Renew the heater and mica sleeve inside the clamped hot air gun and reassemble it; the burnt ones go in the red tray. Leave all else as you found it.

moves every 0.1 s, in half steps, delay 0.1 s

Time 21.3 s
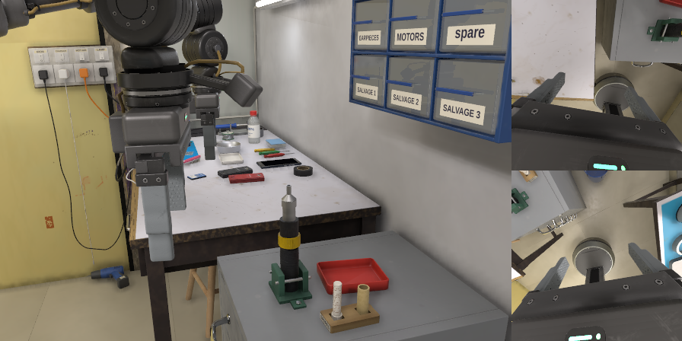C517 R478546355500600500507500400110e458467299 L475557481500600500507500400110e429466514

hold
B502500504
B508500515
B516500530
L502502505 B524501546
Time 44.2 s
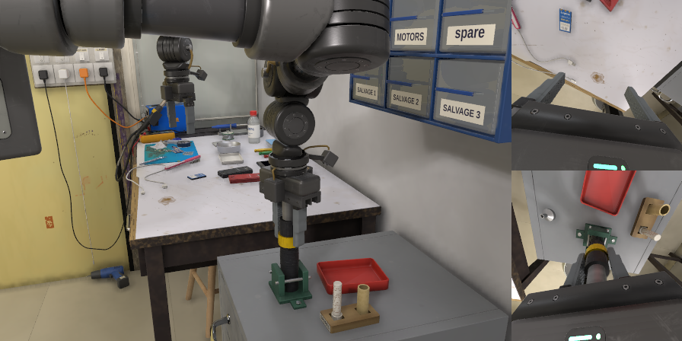C517 R514587431500600500574500432039e525494377 L448557545500600500555500417110e391466551

R500500500500384500500e500480506
R500500500500386500500
R501500498500386500500
R501500498500384500500e499472508
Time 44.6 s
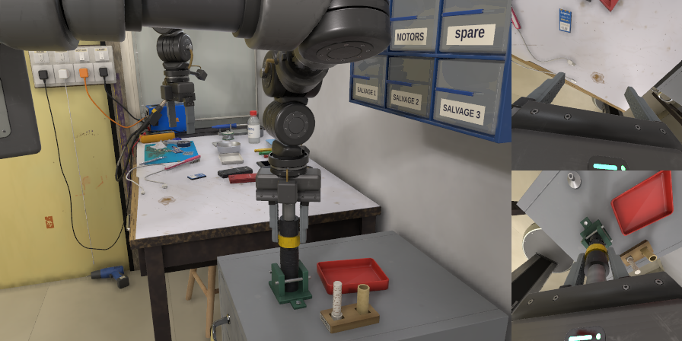C517 R514587431500600500600500506039e525491378 L448557545500600500555500417110e391466551

R501500498500384500500
R501500498500384500500
R501500498500386500500
R500500500500386500500
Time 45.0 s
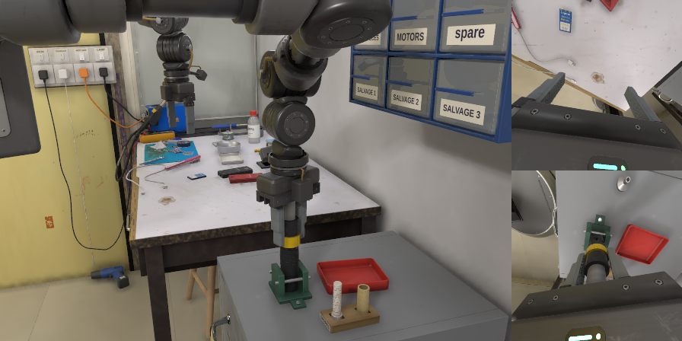C517 R514587431500600500565500576039e525486380 L448557545500600500555500417110e391466551

R500500500500386500500e497472512
R500500500500386500500
R500500500500384500500
R501500498500386500500
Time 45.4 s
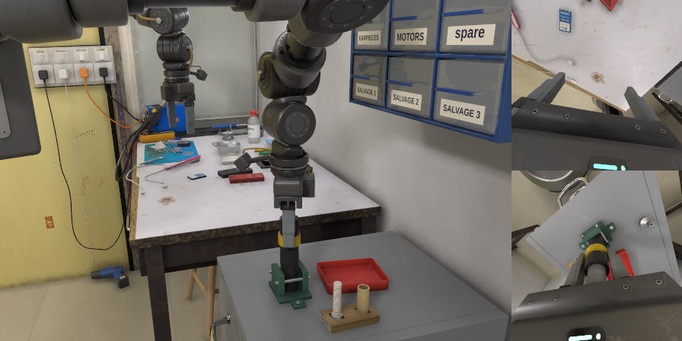C517 R514587431500600500480500598039e524481382 L448557545500600500555500417110e391466551

R501500498500384500500e499492504
R501500498500384500500
R500500500500386500500e499500502
R500500500500384500500
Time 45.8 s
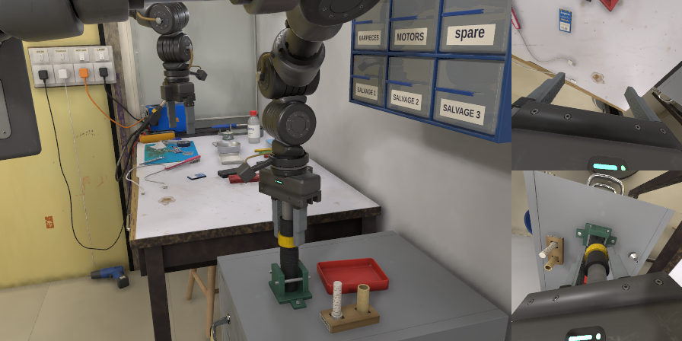C517 R514587431500600500421500562039e524479383 L448557545500600500555500417110e391466551

R500500500500384500500e499500502
R500500500500384500500e500504500
R500500500500384500500
R501500498500386500500e501504498
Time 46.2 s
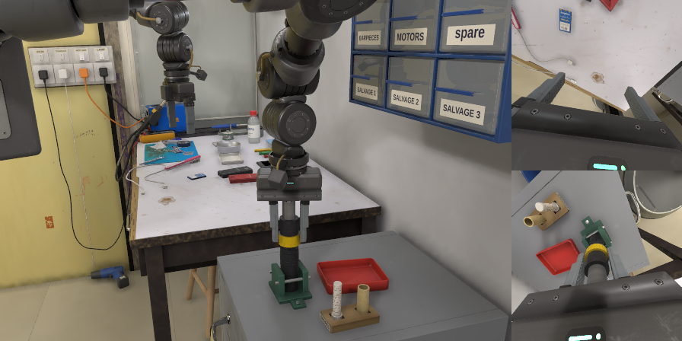C517 R514587431500600500401500485039e523479383 L448557545500600500555500417110e391466551

R501500498500386500500
R501500498500386500500e501502498
R500500500500384500500e499502502
R500500500500386500500
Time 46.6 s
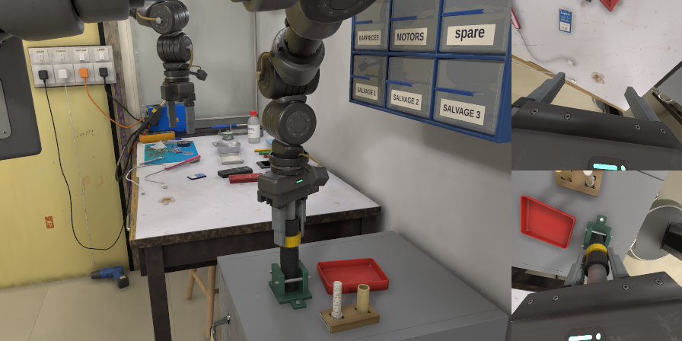C517 R514587431500600500451500413039e524479383 L448557545500600500555500417110e391466551

R500500500500392500500
R500500500500428500500
hold
hold
